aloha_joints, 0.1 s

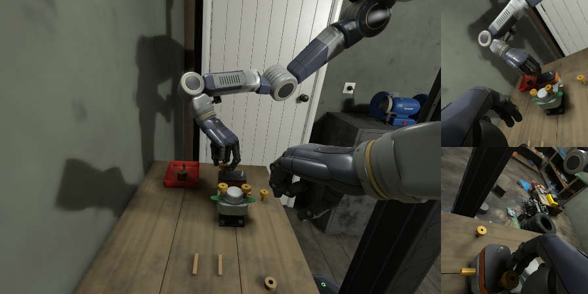R joints -3 52 -31 35 54 -105 -124, 486 -46 134, 1 0 -100, -84 54 -1, 29, tips 15 25 125, 24 69 126, 6 69 125, -10 40 66, -22 39 60. L joints 87 18 -58 101 71 -97 -70, 396 245 227, 15 -27 -95, -47 82 -31, 32, tips 15 -23 124, 24 -70 126, 7 -70 125, -10 -40 66, -21 -39 60. Torso joints 785. Base. Camera 534 518 430, -6 -92 -39, -100 4 6
[1.511, 0.313, -1.010, 1.770, 1.245, -1.693, -1.223, 0.33, 0.015, -0.023, 0.124, 0.024, -0.070, 0.126, 0.007, -0.070, 0.125, -0.010, -0.040, 0.066, -0.021, -0.039, 0.060, -0.053, 0.911, -0.541, 0.616, 0.941, -1.836, -2.168, 0.30, 0.015, 0.025, 0.125, 0.024, 0.069, 0.126, 0.006, 0.069, 0.125, -0.010, 0.040, 0.066, -0.022, 0.039, 0.060, 0.785, 0.000, 0.000, 0.000]

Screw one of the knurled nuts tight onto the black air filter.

[1.511, 0.312, -1.010, 1.772, 1.245, -1.695, -1.223, 0.33, 0.016, -0.023, 0.124, 0.024, -0.070, 0.125, 0.007, -0.071, 0.125, -0.010, -0.041, 0.065, -0.021, -0.039, 0.059, -0.141, 1.009, -0.612, 0.443, 0.919, -1.890, -2.446, 0.17, 0.015, 0.032, 0.125, 0.024, 0.063, 0.126, 0.006, 0.064, 0.125, -0.010, 0.041, 0.066, -0.022, 0.040, 0.060, 0.785, 0.000, 0.000, 0.000]
